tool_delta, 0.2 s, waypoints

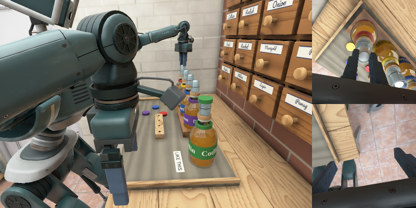R -62 209 228, 0 100 0, 0 0 -100, 110. L 160 167 1046, 0 100 2, 51 2 -86, 20. Base. Camera 443, -2 38 93, 100 5 0

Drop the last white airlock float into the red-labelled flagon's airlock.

R500500500 L500500500500500500511 B500500500
